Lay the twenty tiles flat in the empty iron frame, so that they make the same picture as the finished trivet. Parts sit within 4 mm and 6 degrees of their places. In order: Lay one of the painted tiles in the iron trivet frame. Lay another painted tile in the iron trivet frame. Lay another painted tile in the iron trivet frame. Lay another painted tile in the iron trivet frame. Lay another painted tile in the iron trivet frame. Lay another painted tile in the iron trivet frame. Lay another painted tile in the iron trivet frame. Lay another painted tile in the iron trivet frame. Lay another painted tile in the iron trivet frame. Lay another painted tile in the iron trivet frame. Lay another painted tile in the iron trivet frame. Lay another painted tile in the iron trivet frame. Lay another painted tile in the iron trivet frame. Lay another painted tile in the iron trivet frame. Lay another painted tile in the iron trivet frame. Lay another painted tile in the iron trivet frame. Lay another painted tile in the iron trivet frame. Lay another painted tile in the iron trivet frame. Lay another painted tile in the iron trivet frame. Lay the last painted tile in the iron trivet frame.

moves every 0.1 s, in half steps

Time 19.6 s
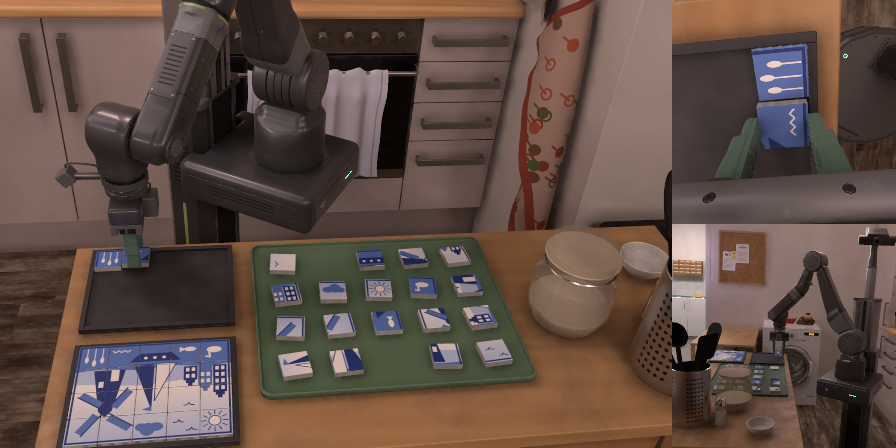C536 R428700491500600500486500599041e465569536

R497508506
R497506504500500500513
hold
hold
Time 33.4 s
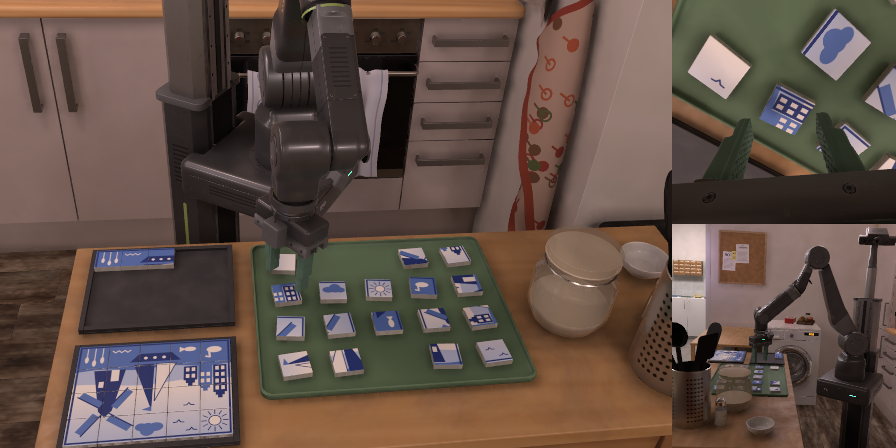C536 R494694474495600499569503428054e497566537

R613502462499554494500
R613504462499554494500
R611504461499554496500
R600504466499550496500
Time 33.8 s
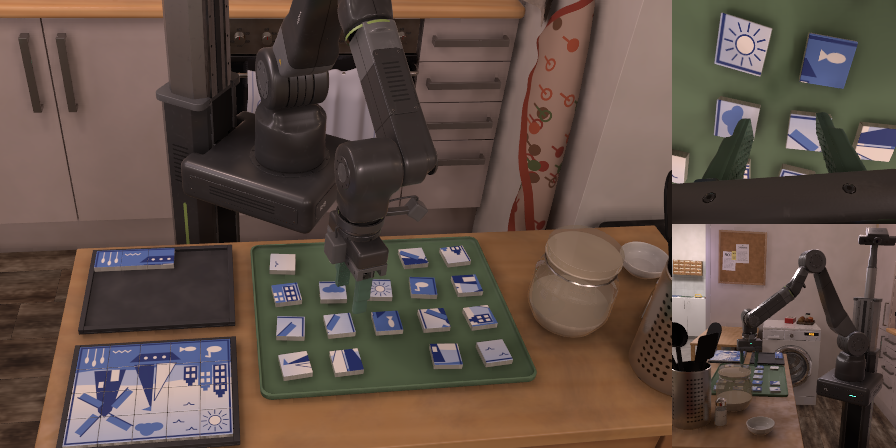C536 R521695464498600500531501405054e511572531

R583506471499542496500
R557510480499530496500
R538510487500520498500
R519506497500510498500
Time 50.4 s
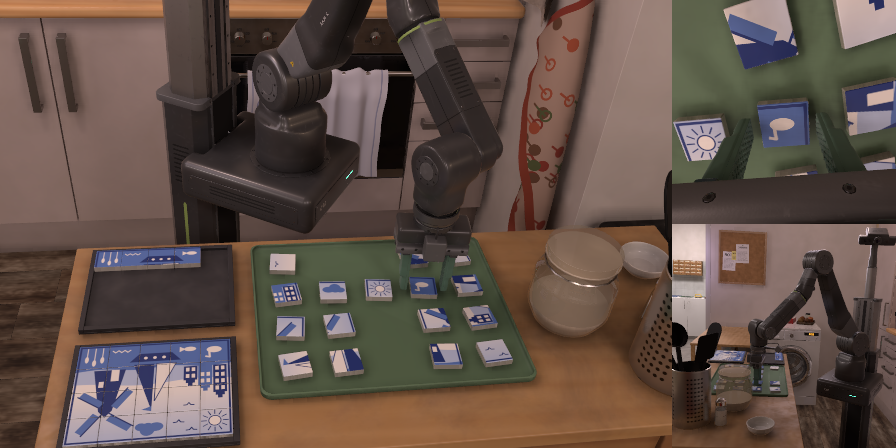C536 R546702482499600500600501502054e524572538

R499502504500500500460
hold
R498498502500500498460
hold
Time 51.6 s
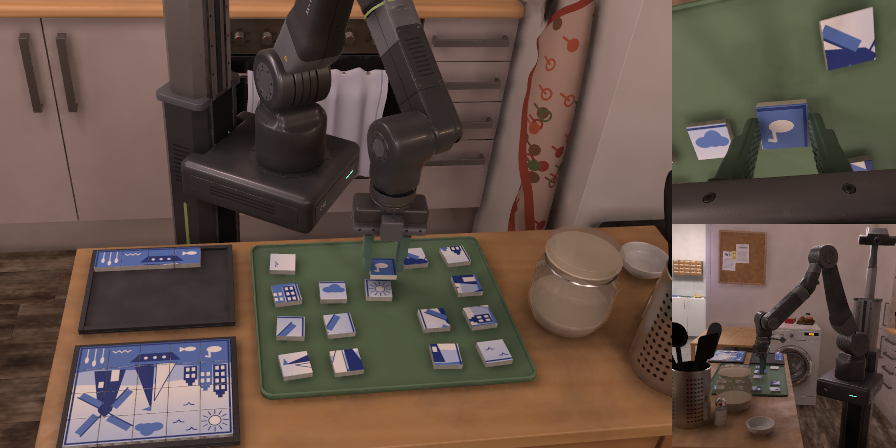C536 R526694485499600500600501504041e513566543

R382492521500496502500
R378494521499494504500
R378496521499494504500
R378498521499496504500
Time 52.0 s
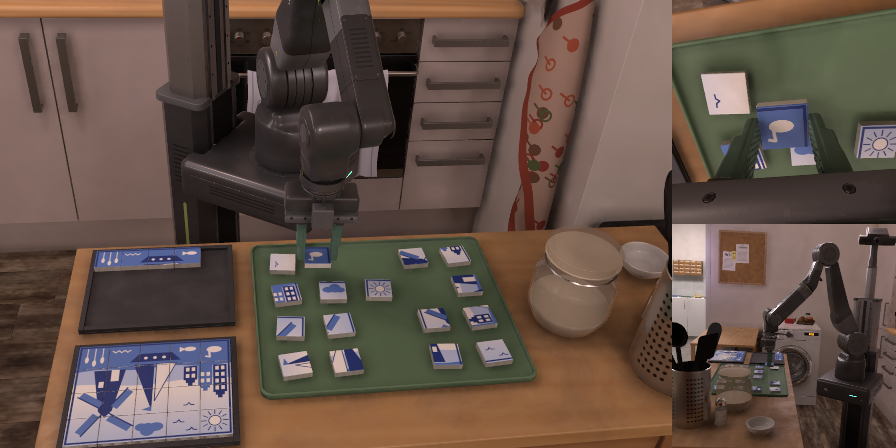C536 R499693489498600500600502508041e501562546

R378500521499496504500
R380502519499494504500
R382504517
R392506519500496502500
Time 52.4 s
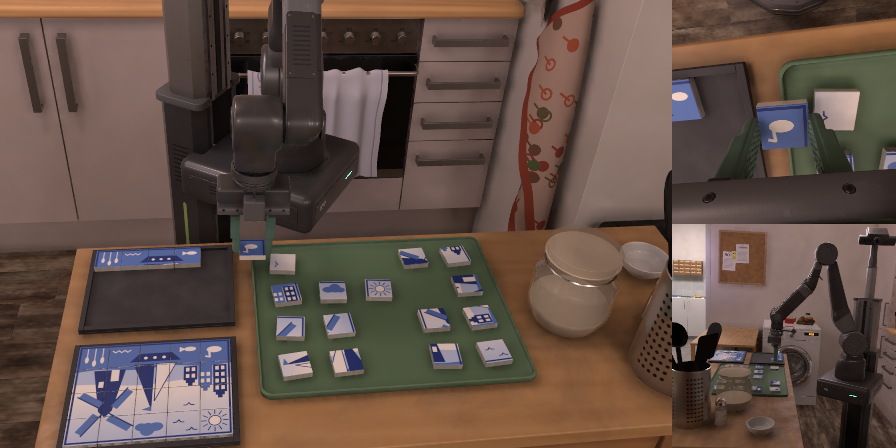C536 R473694493497600499599503512041e490561547

R409508515499496504500
R436512511
R459512506502498502500
R479508503
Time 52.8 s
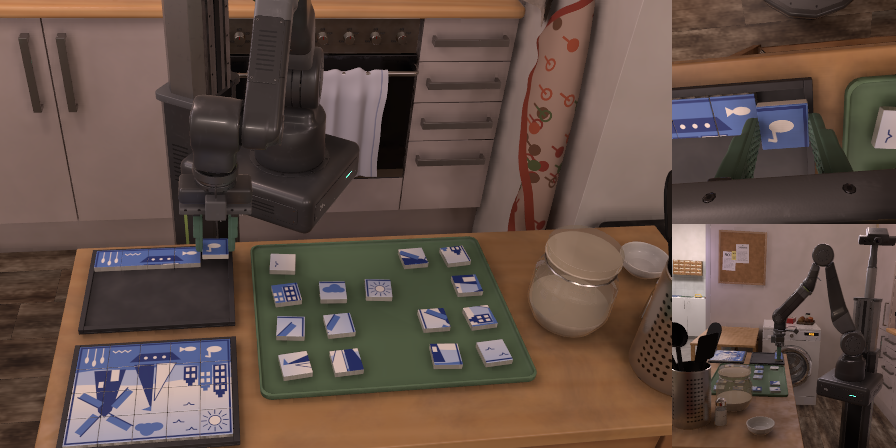C536 R460697495496600500599504514041e484562544

hold
hold
hold
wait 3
R504500501
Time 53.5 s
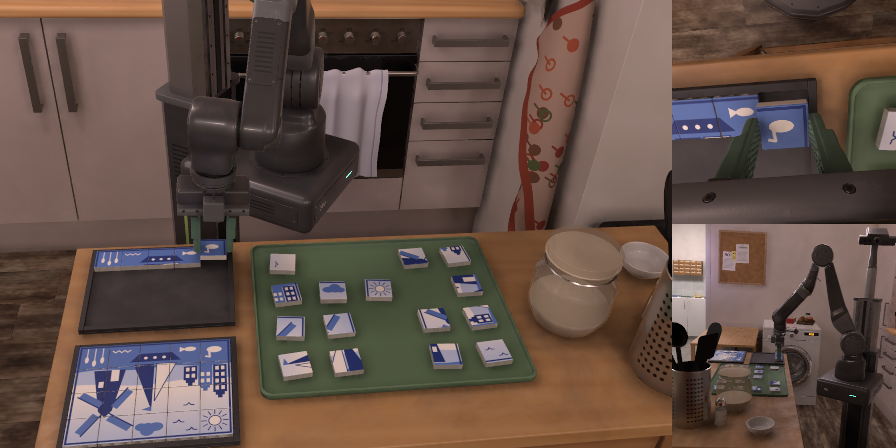C536 R460697495496600500599504514041e483563544

hold
hold
hold
R501506504499500504500
R501512506499500508500
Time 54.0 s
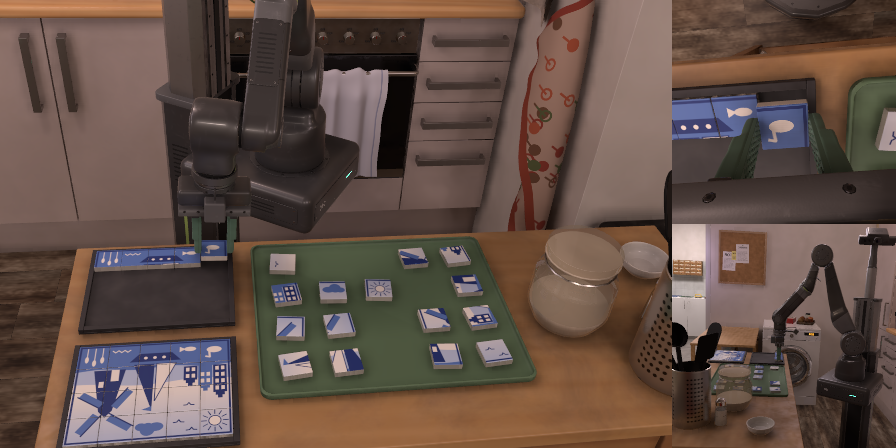C536 R460698495495600500599505514041e484563543

R501512506499500508500
R499510506499500506500
R499508506
R499506506500500502513
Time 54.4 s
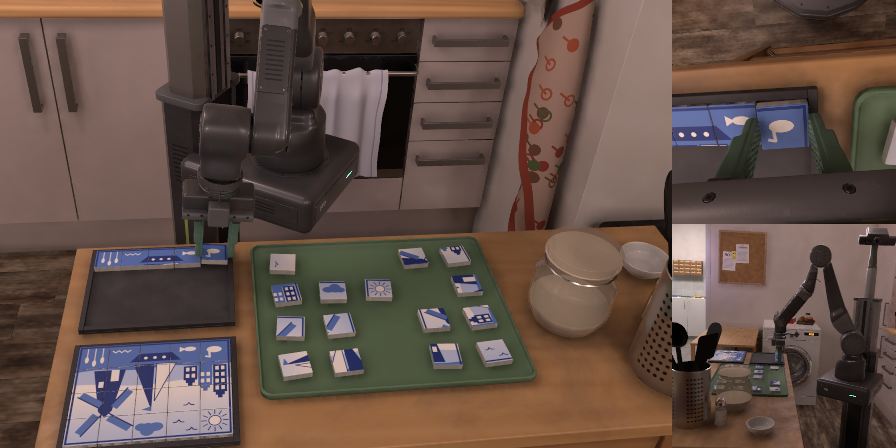C536 R460700496490600499599510514041e484564541

hold
hold
hold
hold
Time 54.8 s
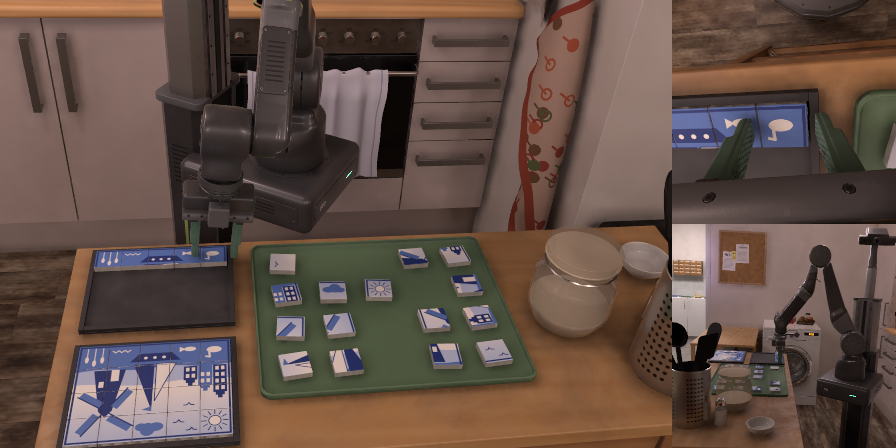C536 R460701496490599499599510514054e484564541

hold
R500500500
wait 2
R504488501
R508476497500496500500
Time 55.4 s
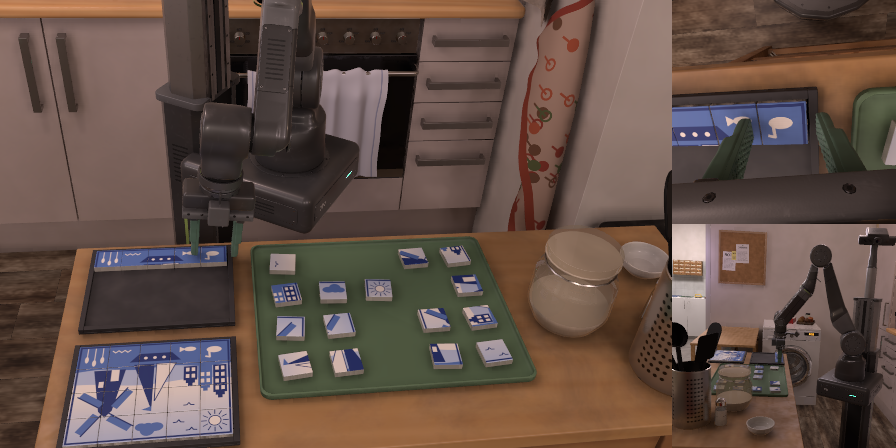C536 R460699496490599499598510514054e485563542

R524476487500478498500
R544482478504460499500
R563488467506440499500
R579490457506424499500
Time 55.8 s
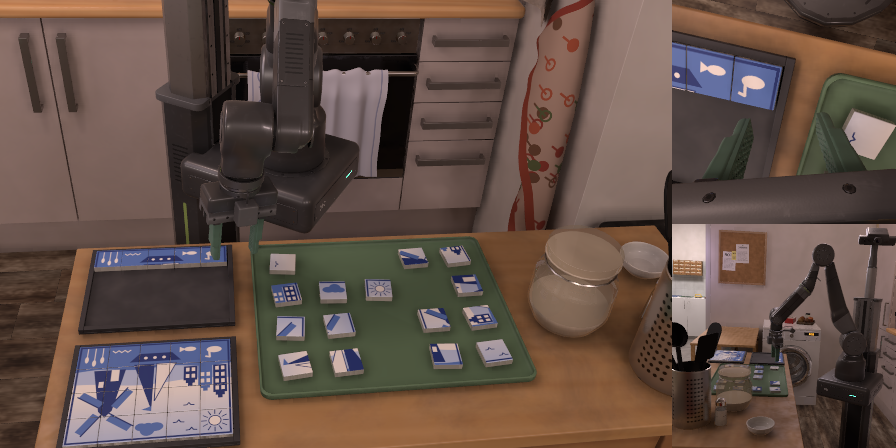C536 R471696490491600499587508549054e488563544

R590492450506414499500
R596492449507408497500
R598494447508406497500
R598494447507406497500
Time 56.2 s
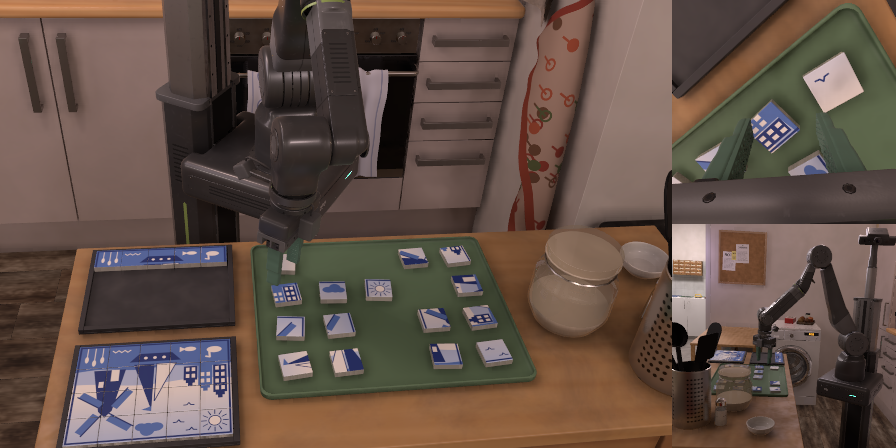C536 R492694478493600500535503594054e497565539

R598496447507404497500
R596496447505404497500
R597498445505404497500
R597500445505404497500
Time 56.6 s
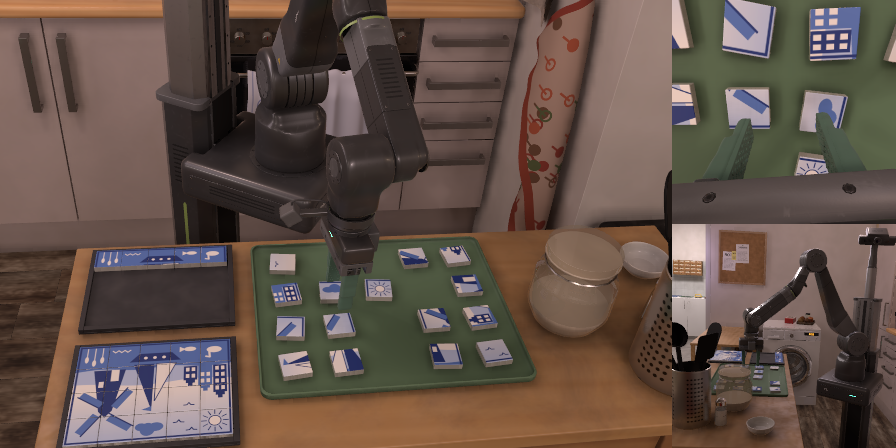C536 R514694466495600500463498593054e507570533

R598502447505404497500
R598502447503404496500
R596502447503404496500
R594502449503406496500
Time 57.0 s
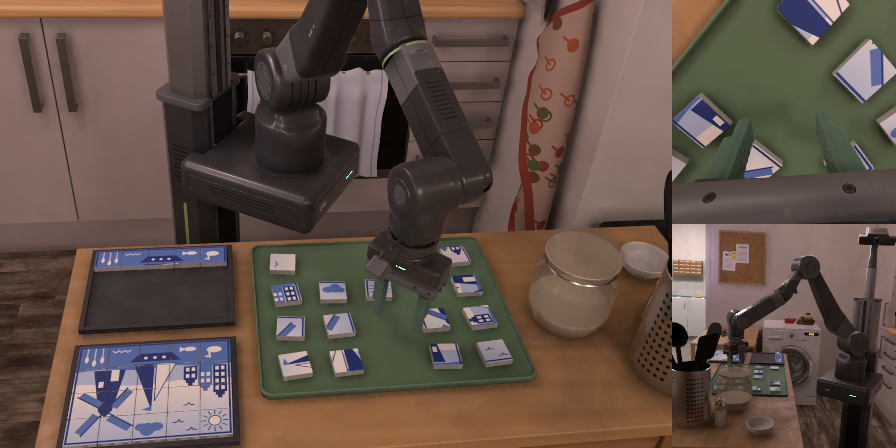C536 R536695454497600500410497544054e518578526

R583504453501416496500
R570506462501430496500
R550508473501448496500
R533508482498466498500
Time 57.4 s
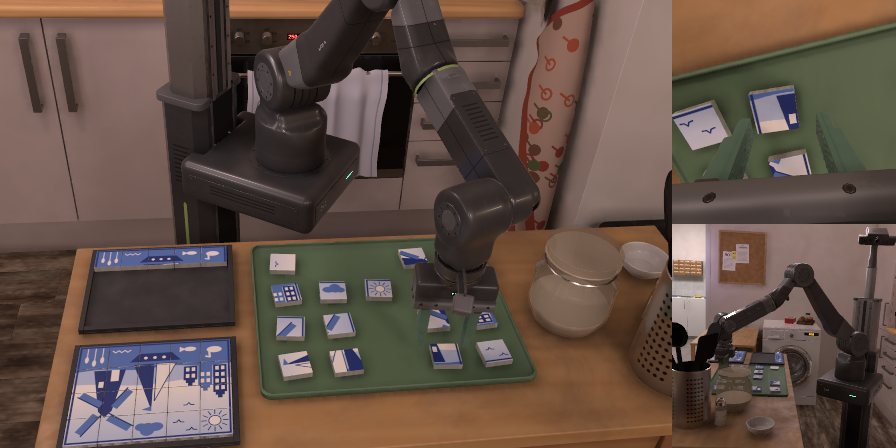C536 R550697446499600500400499497054e526586520

R515504492498482498500
hold
hold
hold
hold
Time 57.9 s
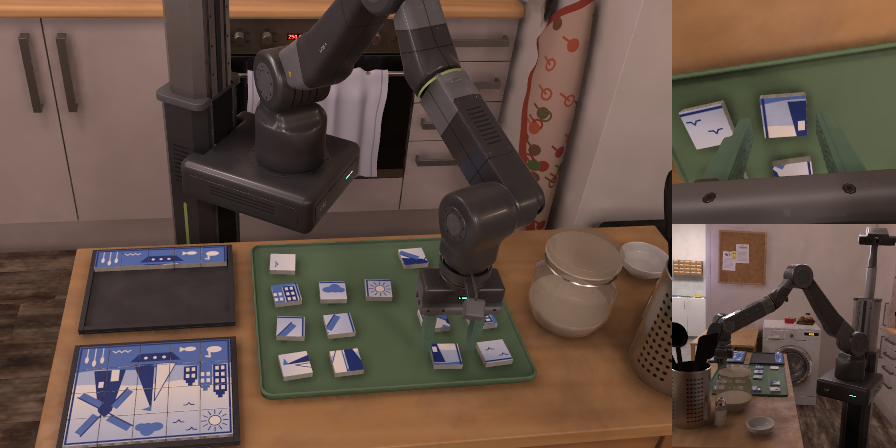C536 R551697445500600500400500492054e527588519

R497498504
hold
R497496504
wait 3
R500510502
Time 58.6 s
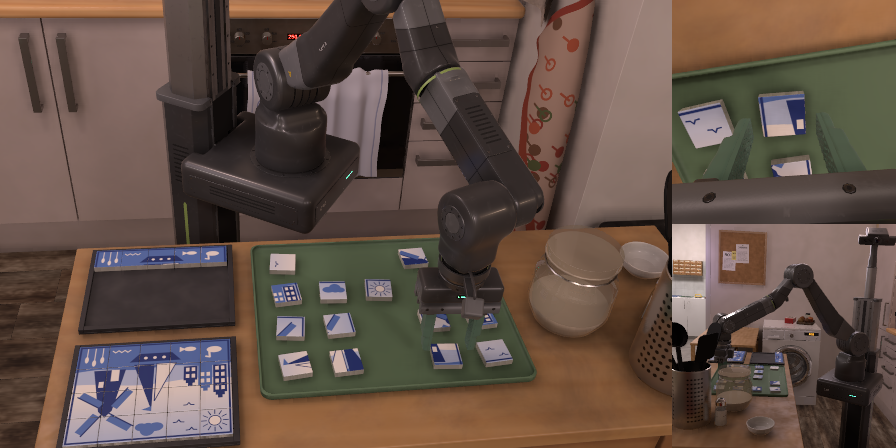C536 R551697445500600500400500492054e527587519

R500522502500502500500
R500522502
R500514502500500500460
R500506502500500500460
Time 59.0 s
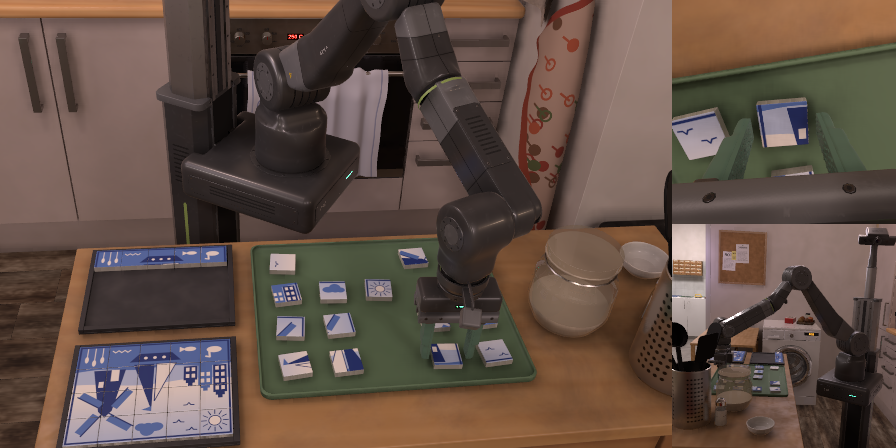C536 R551701445500600500400500493054e528589517

R500500502500500500460
hold
R498498502500500500460
R498498502500500500490
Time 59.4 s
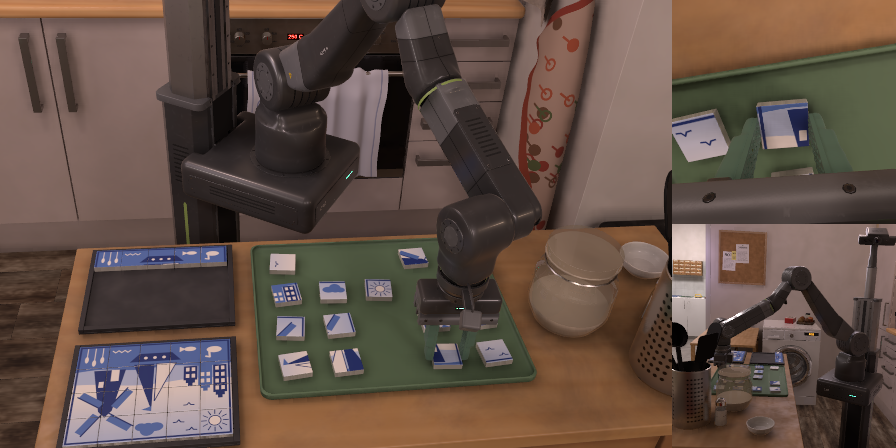C536 R551702445500600500400500493041e528590517

R499496504500500500490
R497482504498500500490
R491468505498504500500
R468468512500518500500
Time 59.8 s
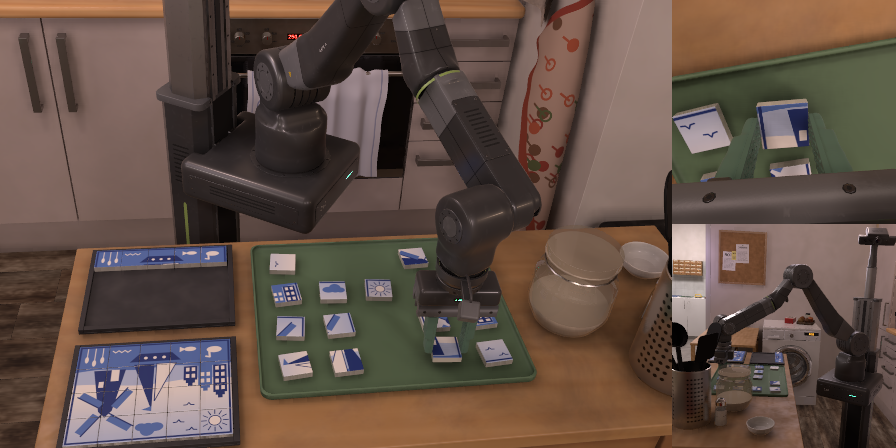C536 R550697445500600499400500496041e527588519

R443480518500536500500
R418486523500554500500
R401488528500566500500
R386490532500576500500
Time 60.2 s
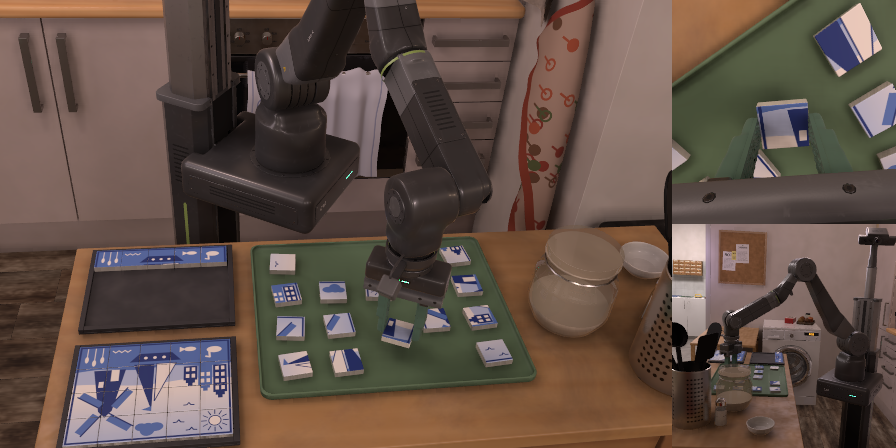C536 R531695450500600500408500539041e517581522

R378492533500582500500
R376492535500584500500
R376492535500586502500
R376494537500586502500
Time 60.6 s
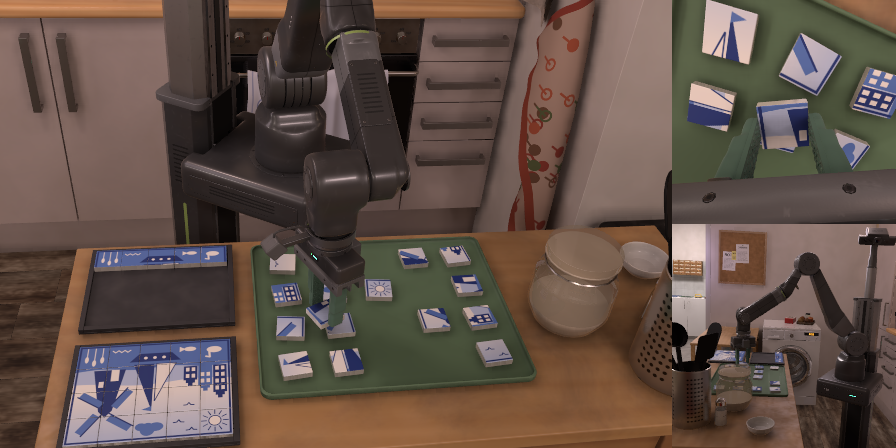C536 R500694458500600500458500591041e500572527

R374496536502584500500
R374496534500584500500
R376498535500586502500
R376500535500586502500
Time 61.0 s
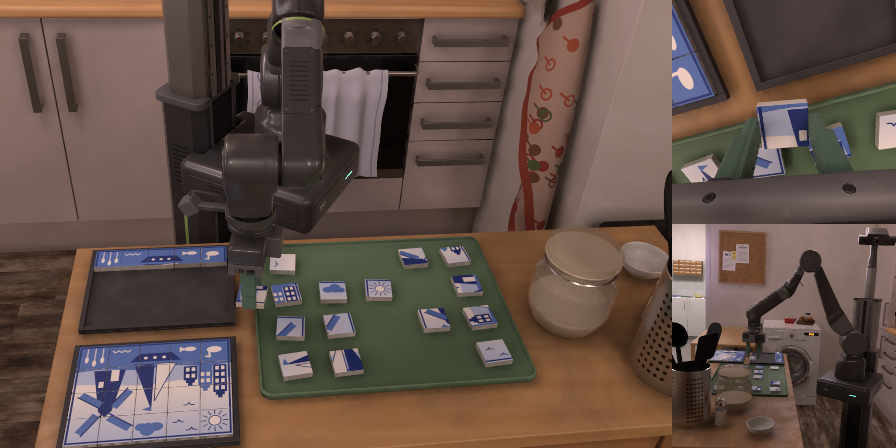C536 R475693465500600500514500599041e491570530

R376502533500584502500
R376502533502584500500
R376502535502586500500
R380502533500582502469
